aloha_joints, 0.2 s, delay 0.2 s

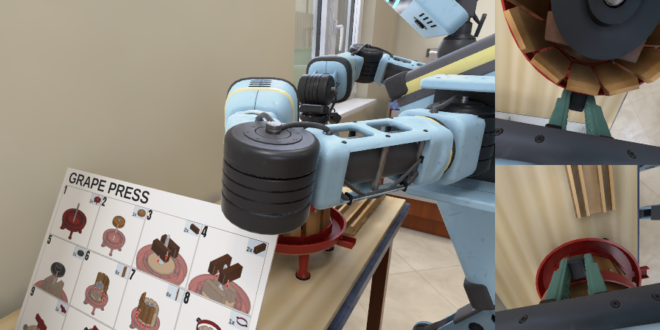R joints 133 0 -98 99 -76 79 3, 379 89 963, 0 2 -100, -100 -6 0, 22. L joints 118 73 -82 134 96 -96 -25, 365 308 964, 0 0 -100, -100 -6 0, 22. Torso joints 402. Base. Camera -4 852 1264, 58 -76 -31, -80 -60 -1
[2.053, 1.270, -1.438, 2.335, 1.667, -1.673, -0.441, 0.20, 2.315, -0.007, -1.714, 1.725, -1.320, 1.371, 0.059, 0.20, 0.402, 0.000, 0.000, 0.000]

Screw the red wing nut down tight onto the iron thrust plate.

[2.052, 1.269, -1.438, 2.332, 1.667, -1.673, -0.443, 0.34, 2.315, -0.007, -1.714, 1.724, -1.320, 1.372, 0.057, 0.34, 0.402, 0.000, 0.000, 0.000]
